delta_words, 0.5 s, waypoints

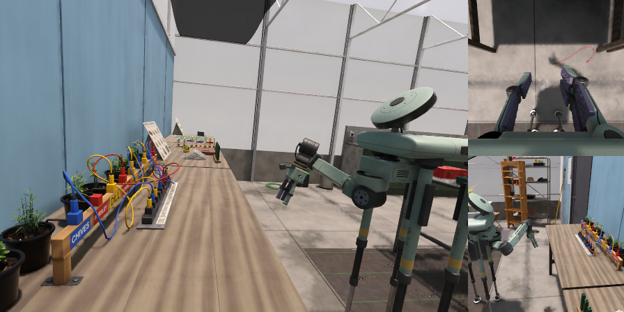R 247 333 1007, -34 94 -5, -13 0 99, 50. Base. Camera 1174, 1 16 99, 100 -8 0

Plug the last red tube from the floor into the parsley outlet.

R down 50 tipaway 0 B500500500
